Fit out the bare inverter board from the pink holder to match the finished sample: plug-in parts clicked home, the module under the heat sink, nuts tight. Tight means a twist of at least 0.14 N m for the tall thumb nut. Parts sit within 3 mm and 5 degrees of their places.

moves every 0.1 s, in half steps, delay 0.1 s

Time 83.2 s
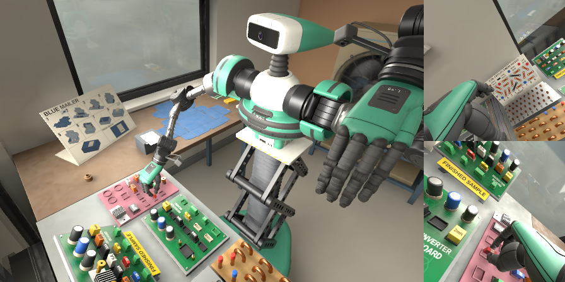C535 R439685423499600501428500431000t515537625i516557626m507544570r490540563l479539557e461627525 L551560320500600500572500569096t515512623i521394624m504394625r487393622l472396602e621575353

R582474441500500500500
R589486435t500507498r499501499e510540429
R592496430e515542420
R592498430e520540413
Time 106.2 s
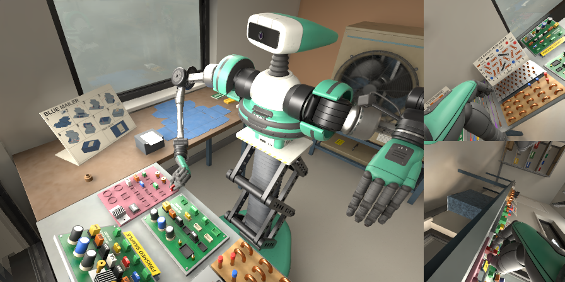C535 R458692438447538425582503443000t515536624i516559625m506543575r490541567l478539560e463608543 L582597338500600501572500569096t515512623i521394624m504394625r487393622l472396602e661595387

Rt500503499i500497499m500500499r500500499l501500499
Rt501507497i501493497m500500497r500500497l501500497
R500490500501502498500
R502474501501506496500t501509498i501492498m500500497r500500497l501500497
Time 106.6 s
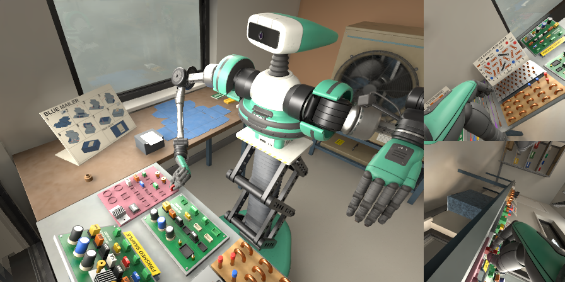C535 R458692438447538425582503443000t515537624i516557625m506544573r490541565l479539558e463607544 L582597338500600501572500569096t515512623i521394624m504394625r487393622l472396602e661595387

R503466499503514493500m500500497r500500497
R501476496504524489500t501508498m500500497r500500497l500500498
R502488494508532484500m500500497r500500497l500500498
R501494496509534482500
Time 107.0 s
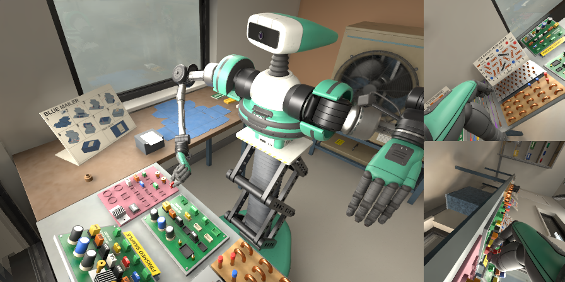C535 R458687438442542431577500436000t515538625i516557626m506544569r490540562l479539555e464605546 L582597338500600501572500569096t515512623i521394624m504394625r487393622l472396602e661595387

R501494496509534482500m500500497r500501498l500501498
R500494496507534481500
R500496496507534481500
R500496496509534482500m500501498r500501498l500501499e492506488
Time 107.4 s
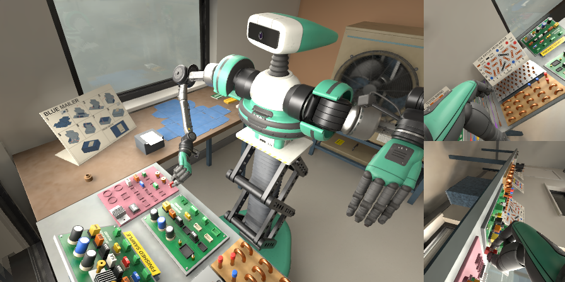C535 R458686437433554448559495419000t515537625i516557626m506544566r490541559l479540553e464606546 L582597338500600501572500569096t515512623i521394624m504394625r487393622l472396602e661595387

R501496496509534482500
R500494496509534482500
R499496497509534482500
R500494496507534481500
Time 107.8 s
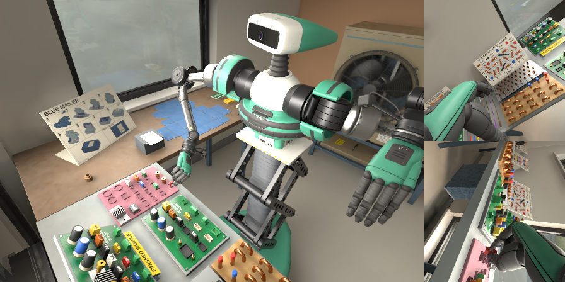C535 R458685437431565468538494408000t515537625i516557626m506545565r490542557l478541552e463607543 L582597338500600501572500569096t515512623i521394624m504394625r487393622l472396602e661595387

R500496496507532481500
R500496496508532479500
R497494497508530478500
R497494497509528476500
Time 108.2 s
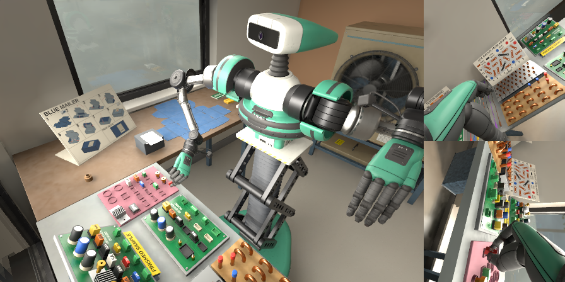C535 R457685437435575487515495401000t515537625i516557626m506545565r490542557l478541552e461610540 L582597338500600501572500569096t515512623i521394624m504394625r487393622l472396602e661595387

R493496495508524473500
R493498495506518468500
R493498497505512463500
R492498499503506463500
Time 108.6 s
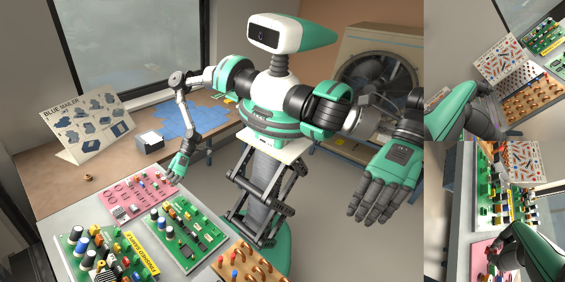C535 R457685437449586501498500400000t515537625i516557626m506545565r490542557l478541552e460611537 L582597338500600501572500569096t515512623i521394624m504394625r487393622l472396602e661595387

R492500499501500462500
R492502499501494462500
R490502498499492463500
R490502498499492463500
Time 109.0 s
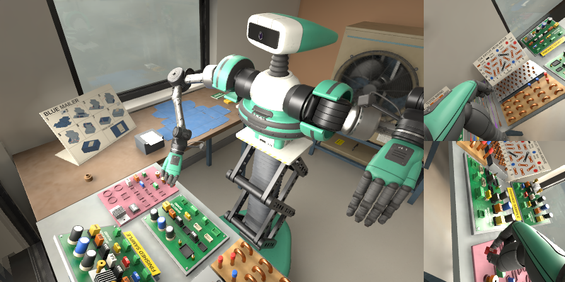C535 R456686437473596503497503400000t515537625i516557626m506545565r490542557l478541552e459607538 L582597338500600501572500569096t515512623i521394624m504394625r487393622l472396602e661595387

R490502498499494463500
R492502499500494461500
R493504497498494461500
R493504497498494461500e491500484
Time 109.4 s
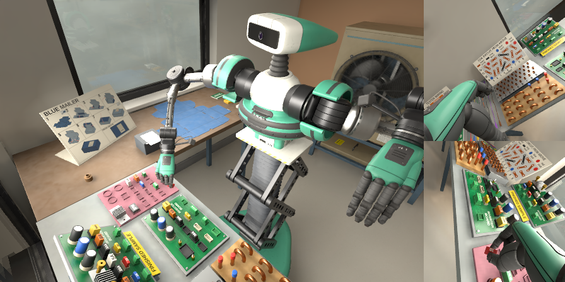C535 R455686436498600502503502400000t515537625i516557626m506545565r490542557l478541552e458605537 L582597338500600501572500569096t515512623i521394624m504394625r487393622l472396602e661595387

R491504496499494463500
R493504497499494463500
R494506498500494466500
R494504498500496470500
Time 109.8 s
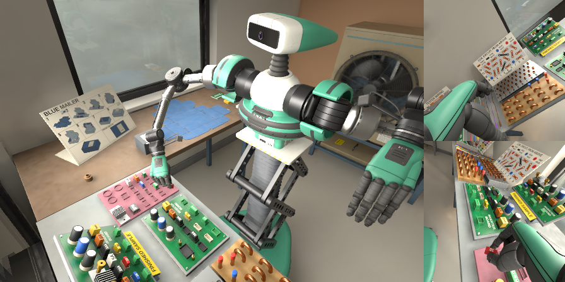C535 R454688436523597501507500400000t515537625i516557626m506545565r490542557l478541552e456606533 L582597338500600501572500569096t515512623i521394624m504394625r487393622l472396602e661595387

R496500499500498478500
hold
hold
R500500500
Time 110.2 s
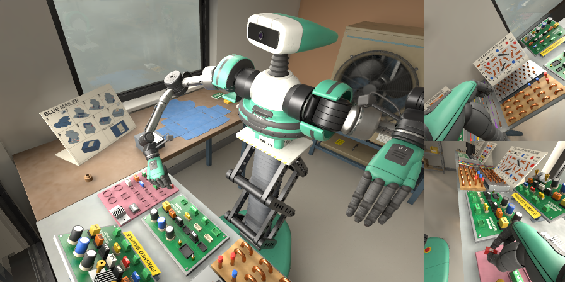C535 R454688436538592502508498400000t515537625i516557626m506545565r490542557l478541552e456609530 L582597338500600501572500569096t515512623i521394624m504394625r487393622l472396602e661595387

hold
hold
R500504500501502498500
R499508502500504496500
R497512503500504496500
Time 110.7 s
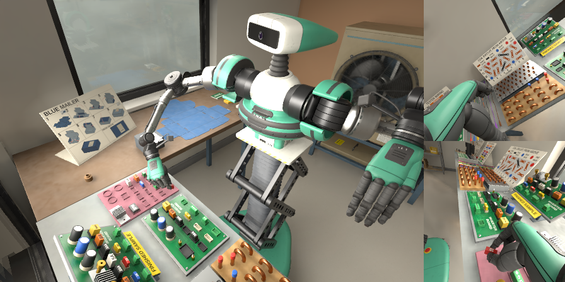C535 R454689436539592501508498400000t515537625i516557626m506545565r490542557l478541552e456609530 L582597338500600501572500569096t515512623i521394624m504394625r487393622l472396602e661595387

R497514503
R499512502501502498500
R499510502
R500506500
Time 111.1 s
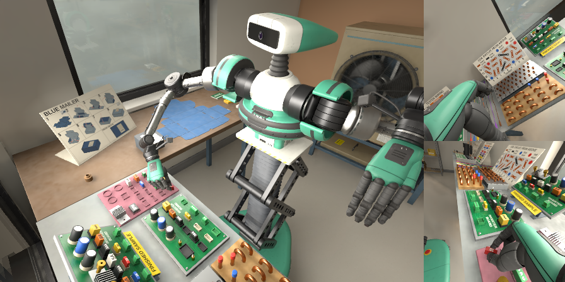C535 R454691436541591501506498400000t515537625i516557626m506545565r490542557l478541552e456610530 L582597338500600501572500569096t515512623i521394624m504394625r487393622l472396602e661595387

hold
hold
hold
R500502500t501504499i501496499
R500504500t499500500i500499500
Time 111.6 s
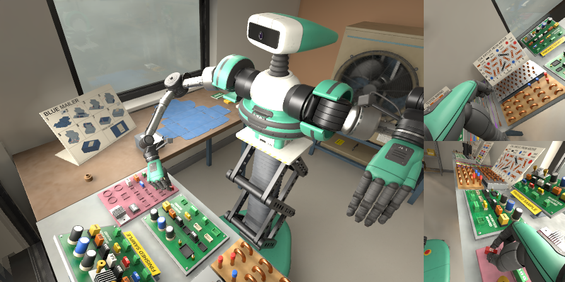C535 R454692436541591501506498400000t515537625i516557626m506545565r490542557l478541552e456611530 L582597338500600501572500569096t515512623i521394624m504394625r487393622l472396602e661595387

Rt500499500i500501500
Rt500498500i500502500
Rt500498500
R500494500t500497500i499503500
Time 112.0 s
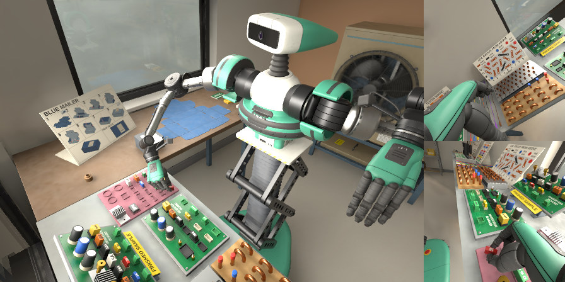C535 R454692436541591501506498400001t515535625i516559626m506545564r490542557l478541552e456611530 L582597338500600501572500569096t515512623i521394624m504394625r487393622l472396602e661595387

R502468501t500493500i499507500m500500502r500499502l500499502
R502444501502504501500t500488499i499512499m500497504r500499504l500499504
R499452502505518504500m500498505l500499503
R501480503506530507500t500493500m500500503
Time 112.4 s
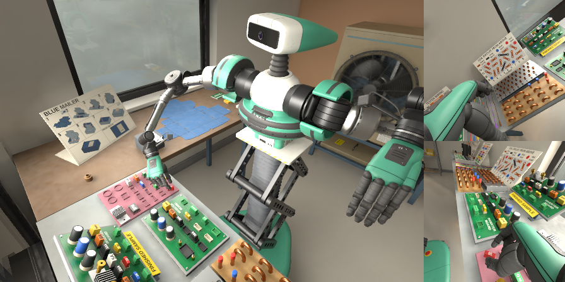C535 R454685436540592500504499400014t515526624i515568625m506543568r490541560l478540555e456608531 L582597338500600501572500569096t515512623i521394624m504394625r487393622l472396602e661595387

R501496503508536507500m500500502r500500502l500500502
R503500503508536507500m500500502
R502498501508538507500m500500502r500500502
R504498501507538509500m500500502r500500502l501500502
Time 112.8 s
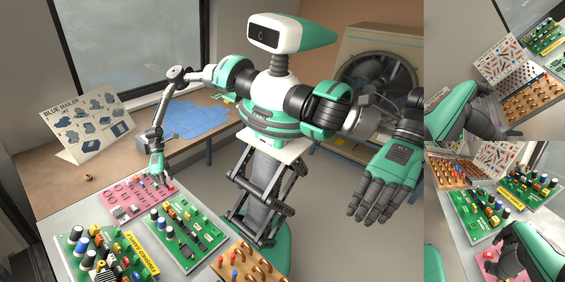C535 R454684437535594496479504402021t515521625i515572625m506543571r490541563l478540557e458604536 L582597338500600501572500569096t515512623i521394624m504394625r487393622l472396602e661595387

R502498501507538509500m500500502
R504500501508536507500m500500502r500500502
R502500501508538507500l500499501
R502500501508538507500m500501502
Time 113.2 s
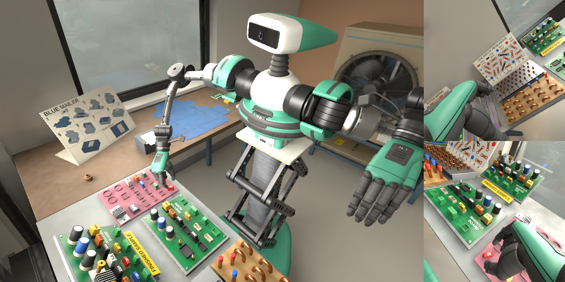C535 R454684437528596493455507411021t515521625i515572625m506543573r490541565l479540559e459602539 L582597338500600501572500569096t515512623i521394624m504394625r487393622l472396602e661595387

R500498500507538509500r500499501
R503500499509538510500
R503500499509538510500
R503498499507538509500e491510479
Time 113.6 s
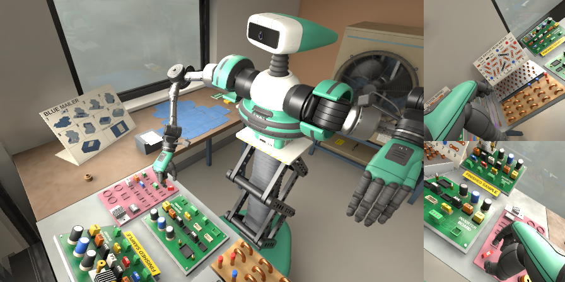C535 R454684436520598492433508426021t515521625i515572625m507544574r490540566l479539559e459603539 L582597338500600501572500569096t515512623i521394624m504394625r487393622l472396602e661595387

R502498501508538507500
R500498500508538507500
R503500499508538507500
R503500499509536510500
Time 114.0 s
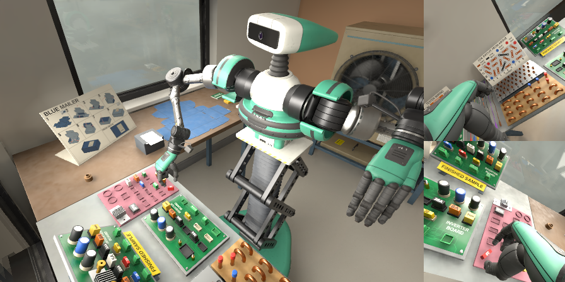C535 R454683436512599493415507447021t515521625i515572625m507544575r490540566l479539559e457606535 L582597338500600501572500569096t515512623i521394624m504394625r487393622l472396602e661595387

R504500500509536510500
R504498500507536509500
R503498499508538507500
R501500498508536507500
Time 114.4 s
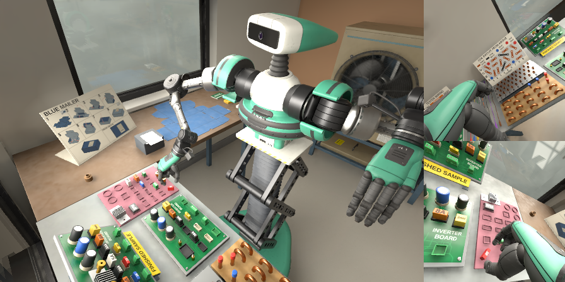C535 R455683436504600495404503471021t515521625i515572625m507544575r490540566l479539559e455612527 L582597338500600501572500569096t515512623i521394624m504394625r487393622l472396602e661595387

R501506498508530507500
R502510501506522507500
R502508501503514503500
R500504500502506501500
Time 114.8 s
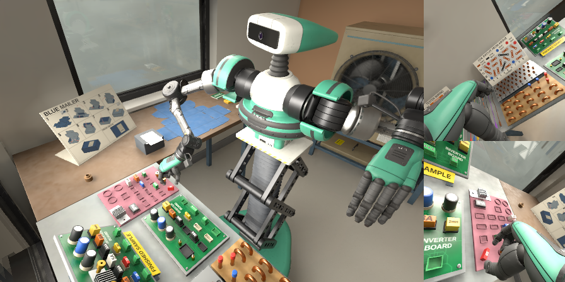C535 R455684436499600499400499491021t515521625i515572625m507544575r490540566l479539559e455618519 L582597338500600501572500569096t515512623i521394624m504394625r487393622l472396602e661595387

hold
hold
hold
R500510500500498500500
R499522502
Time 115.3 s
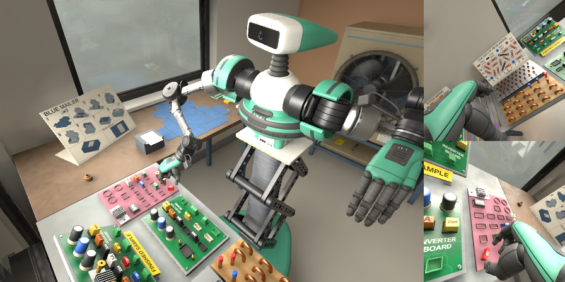C535 R455685436499600500400499491021t515521625i515572625m507544575r490540566l479539559e455618518 L582597338500600501572500569096t515512623i521394624m504394625r487393622l472396602e661595387

R499530502
R500526500
R500516500
hold
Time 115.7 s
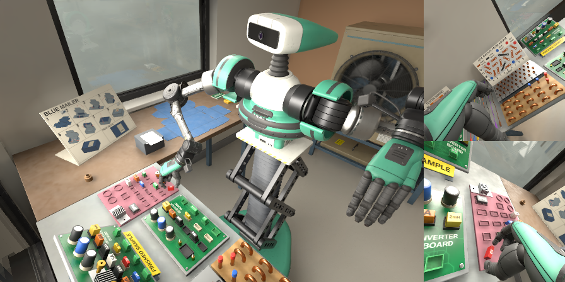C535 R455690436500600500400500490021t515521625i515572625m507544575r490540566l479539559e455620518 L582597338500600501572500569096t515512623i521394624m504394625r487393622l472396602e661595387

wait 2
Rt500506500i500496500
hold
Rt500506500i500496500
Rt500505500i500496500
